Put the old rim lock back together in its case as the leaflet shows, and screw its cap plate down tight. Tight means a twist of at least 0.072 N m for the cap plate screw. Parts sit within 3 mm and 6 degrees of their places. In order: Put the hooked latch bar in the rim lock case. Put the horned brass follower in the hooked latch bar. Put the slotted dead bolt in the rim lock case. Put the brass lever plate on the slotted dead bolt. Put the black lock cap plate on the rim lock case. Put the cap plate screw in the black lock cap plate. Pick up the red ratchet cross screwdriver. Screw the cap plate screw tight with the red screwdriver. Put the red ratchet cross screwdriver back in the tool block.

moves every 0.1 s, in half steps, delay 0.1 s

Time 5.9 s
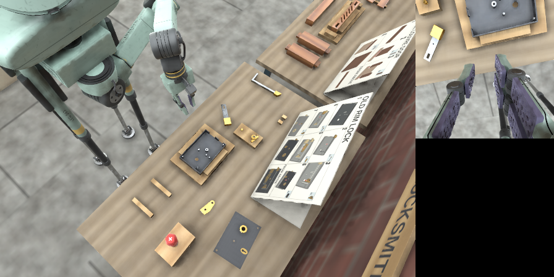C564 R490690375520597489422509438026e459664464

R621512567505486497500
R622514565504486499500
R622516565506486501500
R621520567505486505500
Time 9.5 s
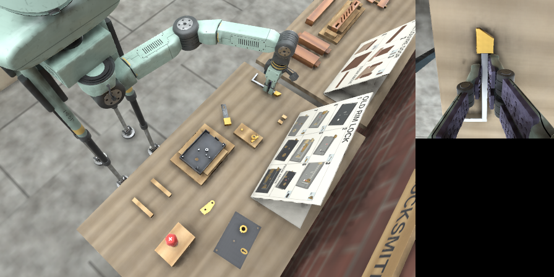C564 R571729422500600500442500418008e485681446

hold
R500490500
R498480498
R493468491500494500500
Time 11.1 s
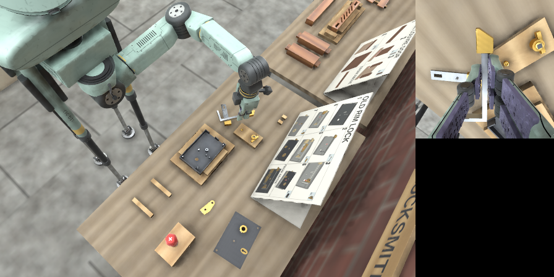C564 R535714377501600501531501405007e480668448

R420506401498440502500
R428508412500446502500
R437512424500454502500
R456514447498468502500
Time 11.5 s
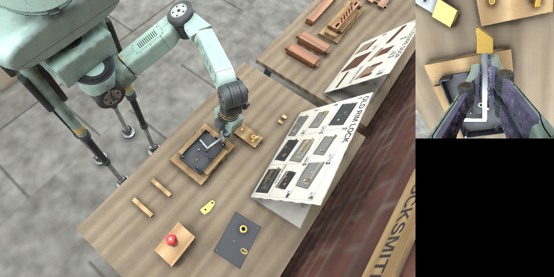C564 R519716357501600501567501426007e484661440

R475514468498482500500
R490508486498492500500
R497502495
hold
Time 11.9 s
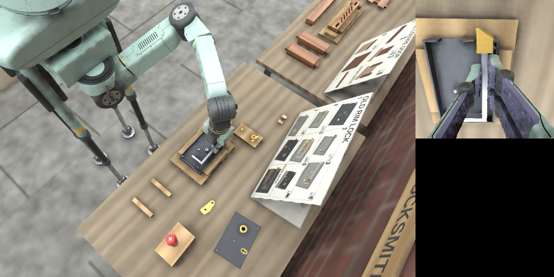C564 R512718349501600501578500437007e485659435

hold
R494502499
R488506498500502502500
R490508500
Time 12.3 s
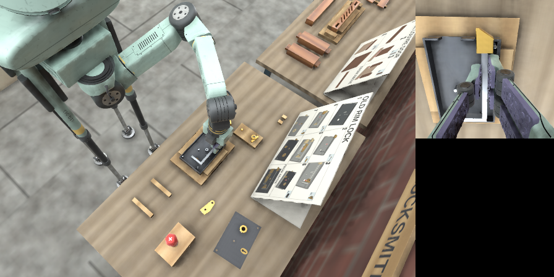C564 R512719349500600501578500437007e485659435

R498508500
R500512500
R500516500
hold
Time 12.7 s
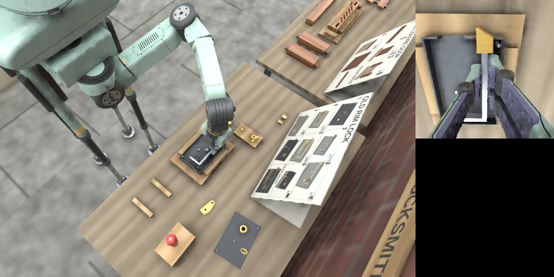C564 R511721349499600500577501437007e486660435

R500502500
hold
hold
R500506500500502500500
R500512500500502498510
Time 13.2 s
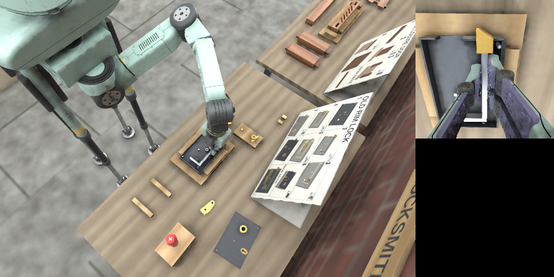C564 R511722349500600500577501437007e486661436

R500510500500502498506
R500502500
hold
hold
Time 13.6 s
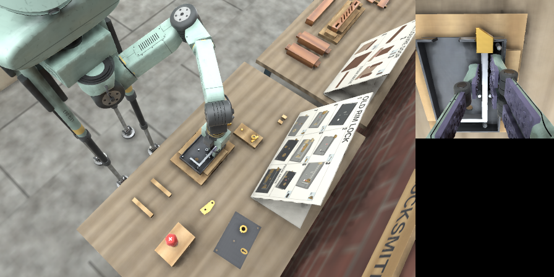C564 R511724349501600501577500436014e486661436

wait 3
R500474500e498498502
R502450500498502498518e495494503
R512448504493514483500e492516523
R525460508485528463500e483530546
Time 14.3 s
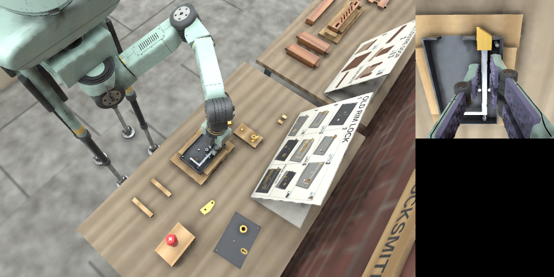C564 R511719349501600500576499435014e485661436

R537472510484542445500
R545478513488550431500
R550484514499556429500
R554486516508560432500
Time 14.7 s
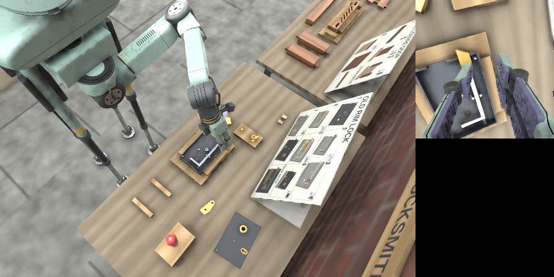C564 R518712351535593486550469419032e479666448

R560490519525566443500
R563494522539568455500
R567500524549570471500
R565504524553570486500
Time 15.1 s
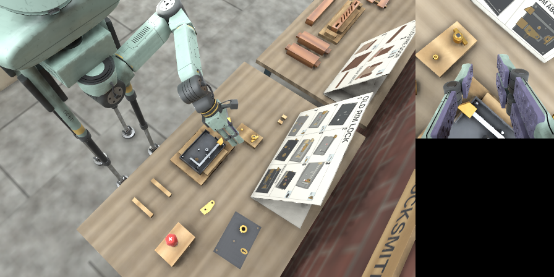C564 R530710355561576476494474404032e471669457

R559510523551566510500
R550514520548564530500
R540516516540560543500
R532518513532554545500
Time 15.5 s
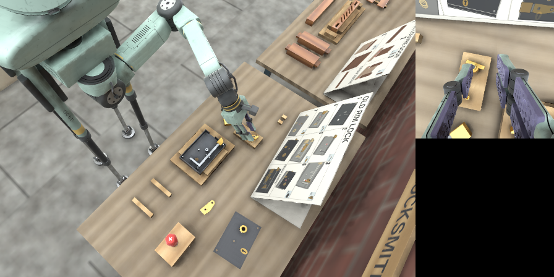C564 R543711360545587479448506415032e474666453

R523520510519538535500
R513520506509522522500
R506512503505510509500
hold
